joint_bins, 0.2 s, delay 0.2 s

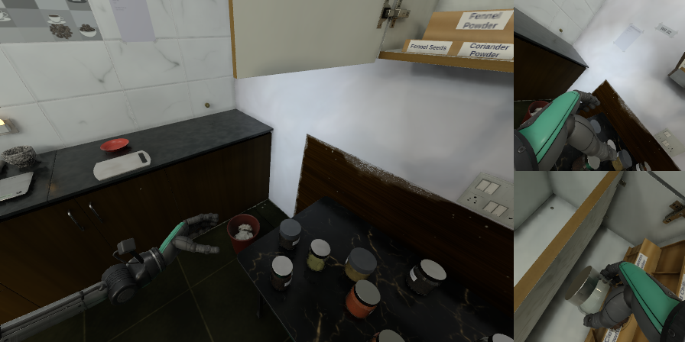R joints 41 63 36 96 6 -67 103, 327 -750 1594, 90 -41 15, -41 -91 1, 74, tips 15 1 125, 21 89 126, 4 90 126, -13 91 121, -28 88 110. L joints 9 64 -49 111 51 15 82, 425 115 1016, 18 -97 -15, -98 -18 0, 91, tips 15 6 124, 21 -99 125, 4 -100 125, -12 -100 122, -28 -99 105. Torso joints 393. Base. Head 0 36. Camera 95 -1 1467, 81 0 -59, 0 -100 0

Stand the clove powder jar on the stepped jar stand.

128 128 128 128 128 128 128 156 128 128 128 128 128 128 128 128 128 128 128 128 128 128 128 128 128 128 128 128 128 128 242 128 128 128 128 128 128 128 128 128 128 128 128 128 128 128 128 128 128 128 128 128
